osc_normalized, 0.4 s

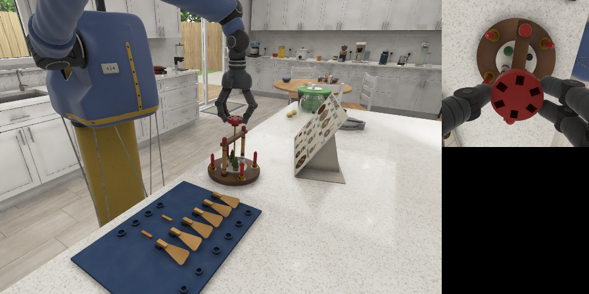R 702 147 241, 0 1 -100, -97 -26 0, 52, tips 0 -37 176, 15 37 178, -15 37 178. Base. Camera 1274 -556 530, -62 67 -42, 73 68 0

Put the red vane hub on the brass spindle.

[0.003, -0.004, -0.016, 0.000, 0.000, 0.000, 0.51, 0.000, 0.000, 0.000, 0.000, 0.000, 0.000, 0.000, 0.000, 0.000, 0.000, 0.000, 0.000]
